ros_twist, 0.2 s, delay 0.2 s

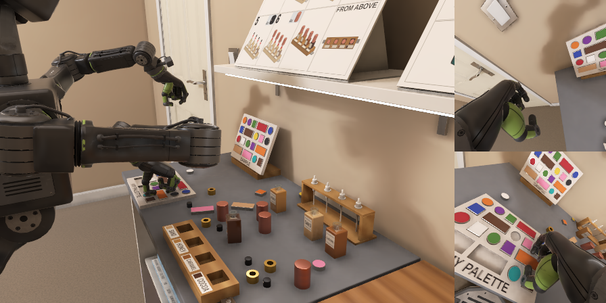R 326 70 11, -5 3 -100, 100 0 -5, 14, tips 17 26 106, 18 67 108, 6 44 67, -10 42 59, -21 40 53. L 480 378 211, 0 0 -100, -91 -42 0, 17, tips 17 -24 106, 17 -70 107, 6 -43 74, -10 -40 66, -21 -39 60. Base. Camera 126 -876 448, 38 87 -31, 91 -42 -4

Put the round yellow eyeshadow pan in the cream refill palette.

right_twist: {linear: {x: 0.021, y: -0.094, z: 0.100}, angular: {x: 0.00, y: 0.00, z: 0.00}}
right_gripper: {position: 0.018}
right_thumb: {thumb_x: 0.000, thumb_y: 0.000, thumb_z: 0.000}
right_index: {index_x: 0.000, index_y: 0.000, index_z: 0.000}
right_middle: {middle_x: 0.000, middle_y: 0.000, middle_z: 0.000}
right_ring: {ring_x: 0.000, ring_y: 0.000, ring_z: 0.000}
right_little: {little_x: 0.000, little_y: 0.000, little_z: 0.005}
left_twist: {linear: {x: 0.000, y: 0.002, z: -0.001}, angular: {x: 0.00, y: 0.00, z: 0.00}}
left_gripper: {position: 0.018}
left_thumb: {thumb_x: 0.000, thumb_y: 0.000, thumb_z: 0.000}
left_index: {index_x: 0.000, index_y: 0.000, index_z: 0.000}
left_middle: {middle_x: 0.000, middle_y: 0.000, middle_z: 0.000}
left_ring: {ring_x: 0.000, ring_y: 0.000, ring_z: 0.000}
left_little: {little_x: 0.000, little_y: 0.000, little_z: 0.000}
cmd_vel: {linear: {x: 0.000, y: 0.000}, angular: {z: 0.00}}
